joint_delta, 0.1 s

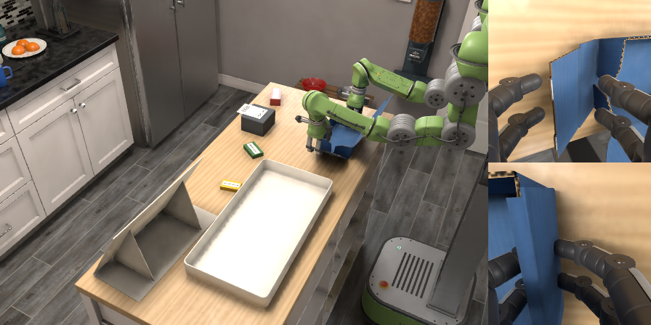R joints -6 -11 48 67 140 129 -128, 486 -127 900, 2 10 -99, -1 -99 -10, 2, tips 18 -26 145, 18 -8 141, -18 -7 142, -18 -25 145. L joints 11 -9 70 46 145 143 -152, 510 193 987, -1 -34 -94, -4 -94 34, 51, tips 18 34 146, 18 -34 147, -18 -33 147, -18 34 147. Torso joints 798. Base. Camera 20 1624 2133, 39 -66 -64, -87 -50 -1

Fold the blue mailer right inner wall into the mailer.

R496510489487497493509498t500521493i500479484m500477483r500530488 L564518520448473522415501t500500500i500500500m500499500r500500500 B500500500
